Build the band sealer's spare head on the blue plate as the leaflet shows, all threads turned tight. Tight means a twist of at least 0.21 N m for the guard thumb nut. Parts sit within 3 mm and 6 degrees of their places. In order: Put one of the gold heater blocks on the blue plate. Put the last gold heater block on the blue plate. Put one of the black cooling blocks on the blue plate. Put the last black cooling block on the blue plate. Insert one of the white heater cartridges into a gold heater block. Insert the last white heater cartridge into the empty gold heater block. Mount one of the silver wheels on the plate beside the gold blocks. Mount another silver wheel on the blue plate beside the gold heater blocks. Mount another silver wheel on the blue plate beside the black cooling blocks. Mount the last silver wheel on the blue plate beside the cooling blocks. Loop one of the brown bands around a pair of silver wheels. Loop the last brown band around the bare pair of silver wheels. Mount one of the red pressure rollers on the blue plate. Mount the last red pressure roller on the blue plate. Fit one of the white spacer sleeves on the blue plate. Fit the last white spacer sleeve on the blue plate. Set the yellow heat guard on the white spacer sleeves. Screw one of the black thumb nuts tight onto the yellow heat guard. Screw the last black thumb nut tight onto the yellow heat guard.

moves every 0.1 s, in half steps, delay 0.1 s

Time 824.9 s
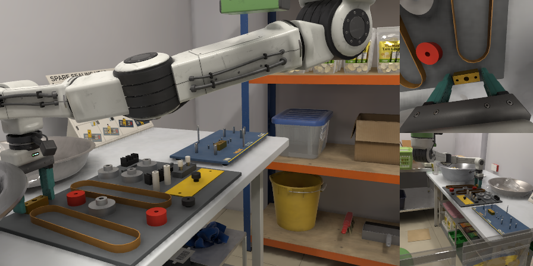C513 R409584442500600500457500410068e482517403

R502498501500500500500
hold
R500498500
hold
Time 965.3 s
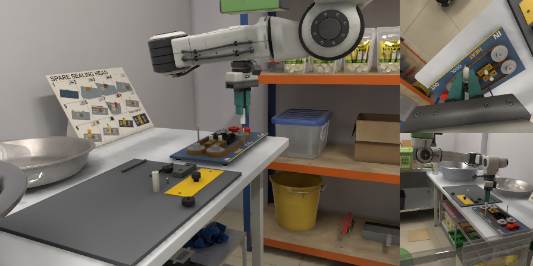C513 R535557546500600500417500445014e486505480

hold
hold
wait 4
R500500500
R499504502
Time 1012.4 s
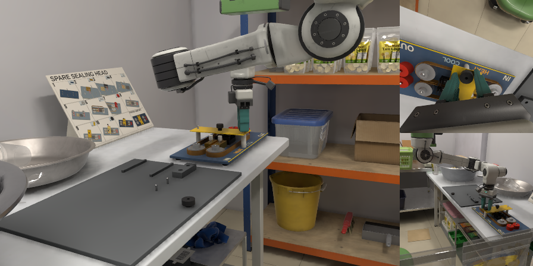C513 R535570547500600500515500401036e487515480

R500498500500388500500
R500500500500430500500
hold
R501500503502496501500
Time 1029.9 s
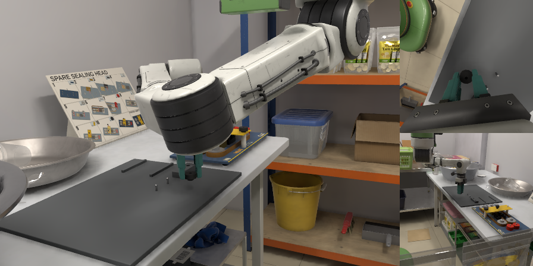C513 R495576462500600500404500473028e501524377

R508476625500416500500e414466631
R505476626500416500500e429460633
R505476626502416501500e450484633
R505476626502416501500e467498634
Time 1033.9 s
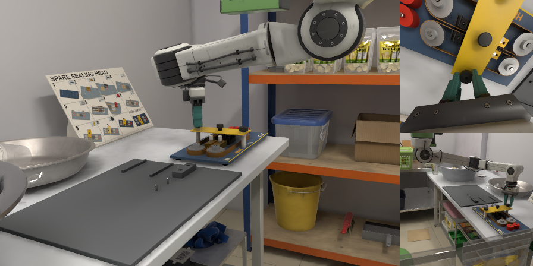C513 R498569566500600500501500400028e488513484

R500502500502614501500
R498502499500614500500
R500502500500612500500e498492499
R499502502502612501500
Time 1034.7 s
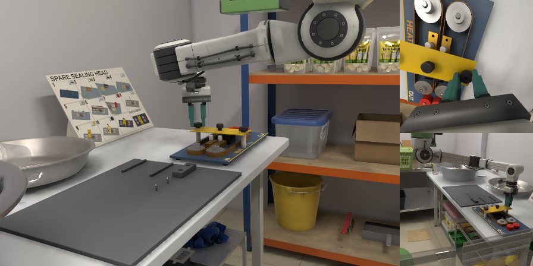C513 R498569566500600500400500510028e488510484

R500502500502614501500e498494499
R500502500500614500500
R500502500500612500500
R500502500502612501500e498494499
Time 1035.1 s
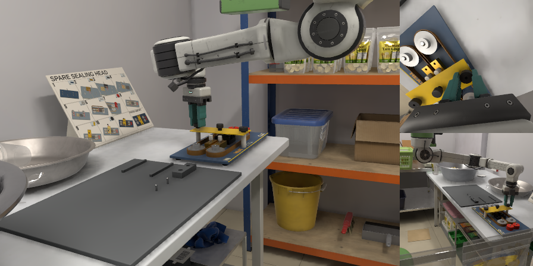C513 R498569566500600500441500581028e488508484

R498502499502614501500
R498502499500614500500
R500502500500612500500e499494497
R500502500502612501500
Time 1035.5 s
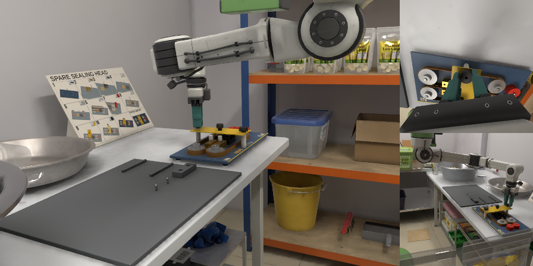C513 R498569565500600500521500598028e488508484

R500502500502612501510
R500502500500612500508e499494497
R500502500500598500500
R499502502500518500500
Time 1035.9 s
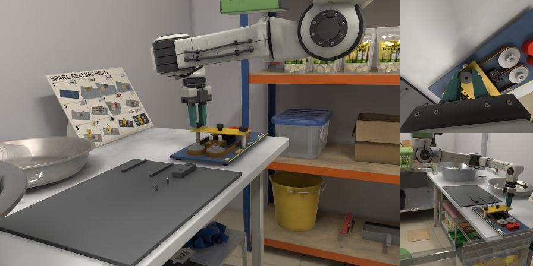C513 R498569565500600500587500550028e488506484

R499502502500430500500
R500500500502388501500e498502495
R500498500502382501500
R500498500500382500500
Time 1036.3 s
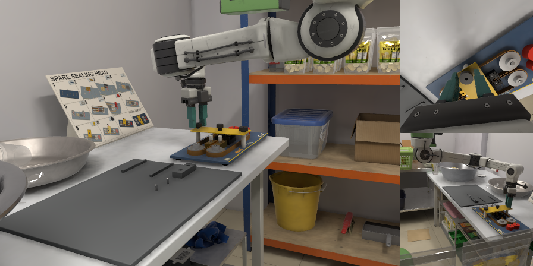C513 R498570566500600500569500572036e488507484

R500498500500380500500e501502503
R500498500500380500500
R500500500500382500500e501502503
R500502500500382500500
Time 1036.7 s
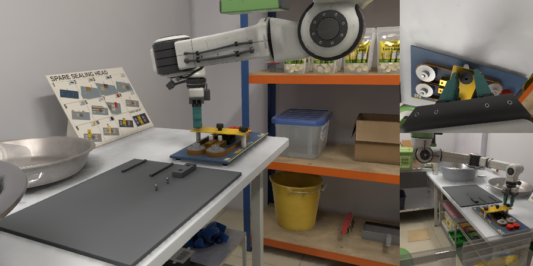C513 R498569566500600500488500599036e488508484

R502498501500380500500
R503498499500380500500e501506498
R500500500500382500500
R498500499500382500500e500502500
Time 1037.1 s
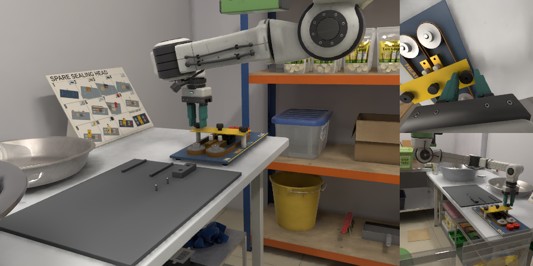C513 R498569566500600500415500553036e488509484

R500500500500380500500
R500498500500380500500
R502498501501382498500e501508498
R501500498500382500500
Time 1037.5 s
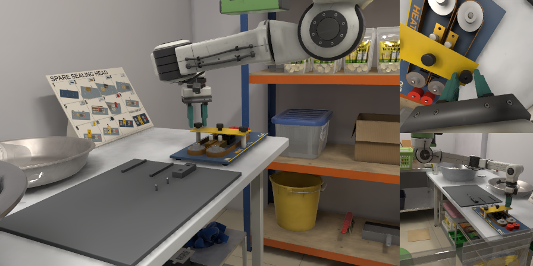C513 R498569566500600500406500467036e488511484

R500500500500380500500e501506498
R500500500500380500500
R500498500500382500500e502506501
R500500500500382500500
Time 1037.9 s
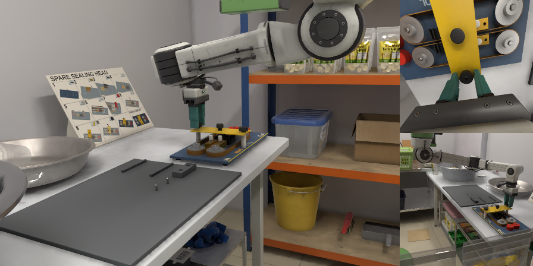C513 R498569566500600500466500406036e488512484

R500500500500380500500e502508501
R501500498500380500500
R500498500500382500484e501506498
R500500500500382500500
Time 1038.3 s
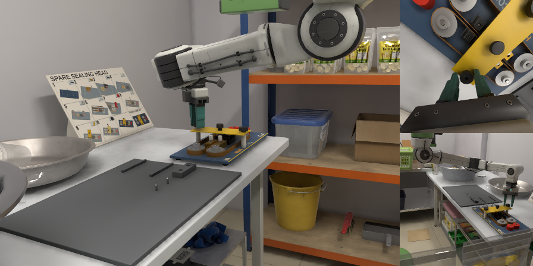C513 R498569566500600500552500415036e489514484

R500500500500390500500
R501500498500430500500
R500498500502474501500
hold
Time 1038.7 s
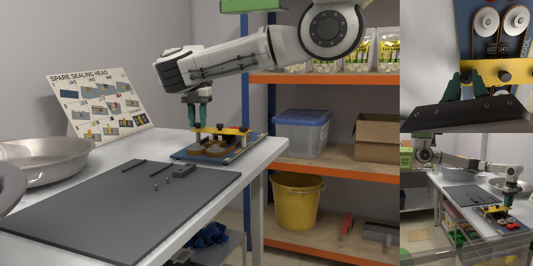C513 R498570565500600500596500472028e490517484

R500498500500500500492
hold
hold
R500498500500550500500e497488501
R500498500500600500500
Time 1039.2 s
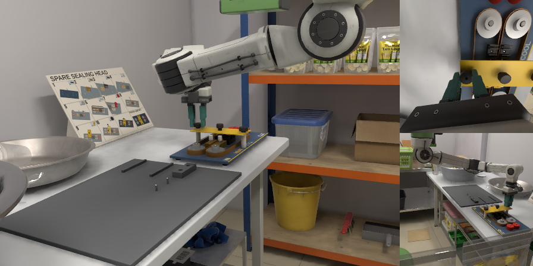C513 R498570566500600500596500474028e489517484

R500498500500618500500
R500498500500618500500e497486501
R500498500500618500500
R498498499500618500500
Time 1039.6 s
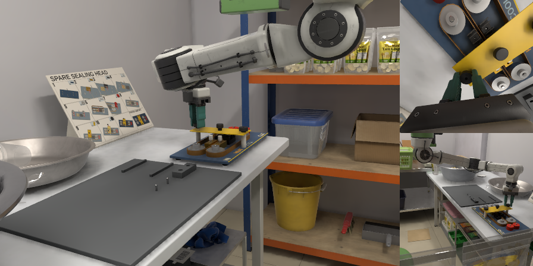C513 R498570566500600500548500412028e489514484

R500498500500618500500e497486501
R500498500500620500500
R500498500500620500500
R500498500500618500500e498490499
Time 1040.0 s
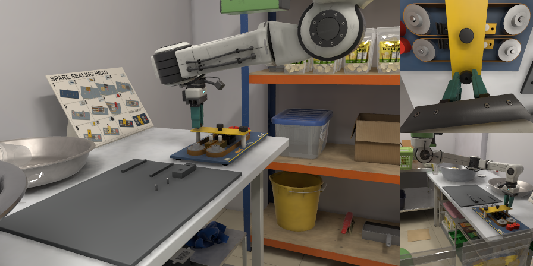C513 R498570566500600500462500408027e488512484

R500498500500618500500
R500498500500620500500
R500498500500620500500e498490499
R500498500500620500500
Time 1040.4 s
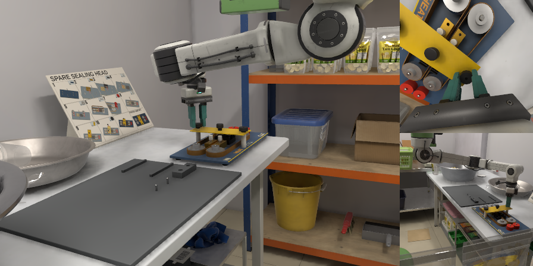C513 R498570566500600500404500471027e488511484

R500498500500618500500e499490502
R500498500500618500500
R500498500500620500500e499494497
R500498500500620500500
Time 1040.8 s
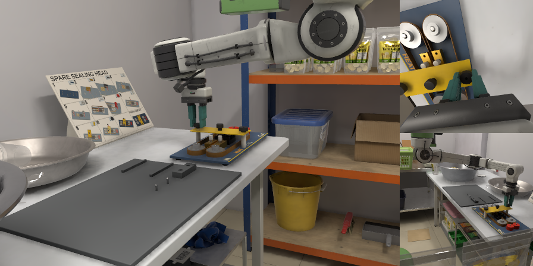C513 R498570566500600500417500556027e488509484

R500498500500618500500e499490502
R500498500500618500500
R498498499500620500500
R498498499500620500500e498492499
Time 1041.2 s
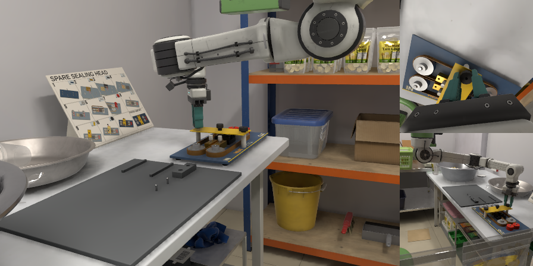C513 R498570566500600500492500600027e488508484

R500498500500618500500
R500498500500618500510
R500498500500620500509e499494497
R500498500500604500500
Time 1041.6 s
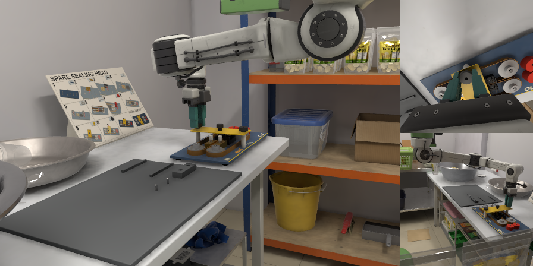C513 R498570566500600500572500569027e488507484

R500498500500520500500
R500498500500432500500e500500500
R500500500500390500500
R500500500500380500500e500502500
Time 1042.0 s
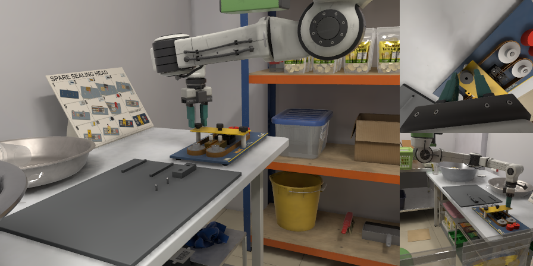C513 R498570566500600500583500555036e488507484

R500500500500380500500
R500498500500382500500e501502503
R500500500500382500500
R500500500500380500500
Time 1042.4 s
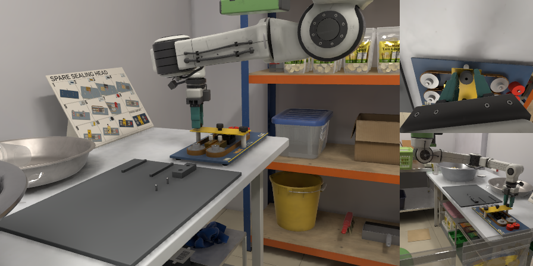C513 R498570566500600500510500600036e488507484

R500500500500380500500e501506498
R503498499500382500500
R501500498500382500500e500502500
R500500500500380500500
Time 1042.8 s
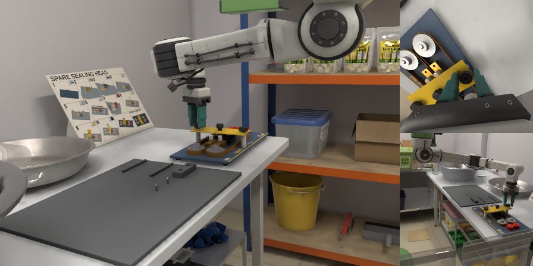C513 R498570566500600500429500570036e488509484

R500498500500380500500e501504503
R500500500500382500500
R500500500500382500500e501506498
R500498500500380500500
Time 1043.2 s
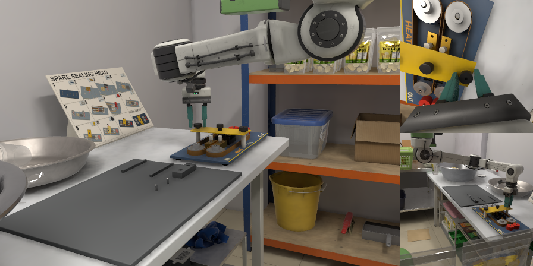C513 R498570566500600500401500489036e488510484

R500500500500380500500e501506498
R500500500500382500500
R500498500500382500500
R502498501500380500500e502510496
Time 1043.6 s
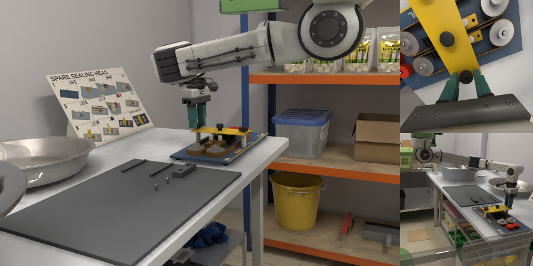C513 R498570566500600500447500415036e488512484

R501500498500380500500
R501500498500382500500e501506498
R500500500500382500500
R500498500500382500484e502508501
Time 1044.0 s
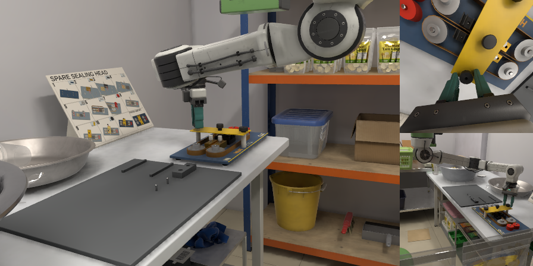C513 R498570565500600500532500405036e489514484

R500500500500380500500
R500500500500388500500
R502500501500430500500e501504498
hold
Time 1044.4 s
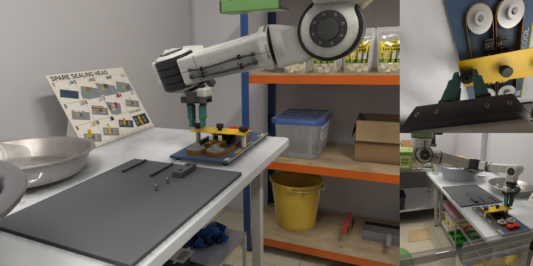C513 R498570565500600500593499464028e489517484

hold
R499500502502500501492
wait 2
R499500502502550501500
R499500502502600501500
